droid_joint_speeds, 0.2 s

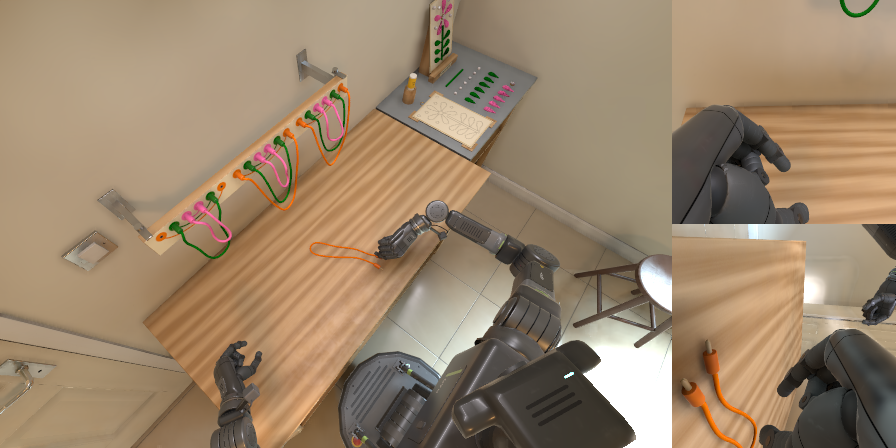R joints -5 54 3 100 111 -65 -133, 406 -318 89, 70 31 -65, -35 93 7, 16, tips 15 25 124, 15 69 125, 7 43 74, -10 40 66, -22 39 59. L joints 16 29 -2 123 48 -74 46, 466 175 216, 17 -67 -72, -99 -14 -10, 18, tips 15 -24 125, 15 -70 126, 7 -43 74, -10 -40 66, -21 -39 60. Torso joints 333. Base. Camera 208 109 1100, 32 -35 -88, -77 -64 -2

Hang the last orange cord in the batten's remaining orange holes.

[-0.15, -0.03, 0.08, -0.07, 0.00, -0.01, -0.17, 0.83, 0.000, 0.000, 0.000, 0.000, 0.000, 0.000, 0.000, 0.000, 0.000, 0.000, 0.000, 0.000, 0.000, 0.000, 0.000, -0.04, -0.02, 0.03, -0.03, 0.02, -0.15, 0.23, 0.82, 0.000, 0.000, 0.000, 0.000, 0.000, 0.000, 0.000, 0.000, 0.000, 0.000, 0.000, 0.000, 0.000, 0.000, 0.000, 0.000, 0.000, 0.000, 0.00]
